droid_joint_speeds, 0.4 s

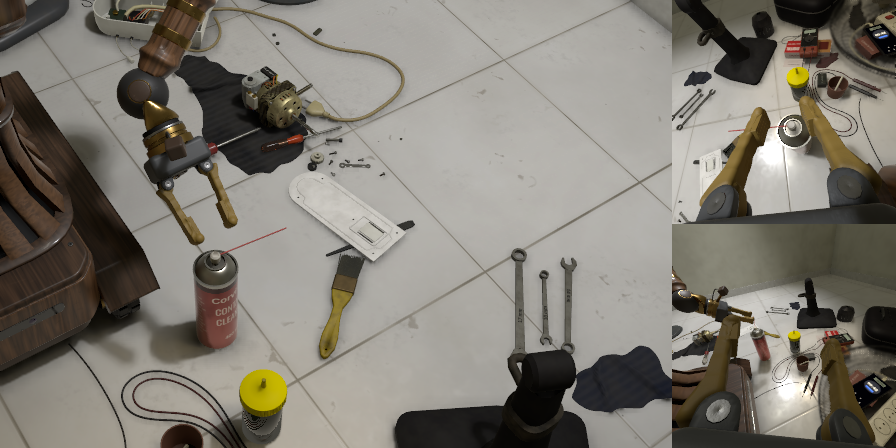R joints 77 38 35 99 77 -50 8, 384 -81 423, 34 93 -15, 86 -37 -36, 100. L joints 9 54 104 103 133 -54 -66, 346 288 276, 83 2 -56, 3 -100 0, 39. Torso joints 34. Camera 1087 -131 1371, -47 41 -78, 58 81 8

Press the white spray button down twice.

[0.00, 0.00, 0.00, 0.00, 0.00, 0.00, 0.00, 0.00, 0.03, -0.13, -0.02, -0.26, -0.09, 0.09, 0.12, 1.00, 0.000]
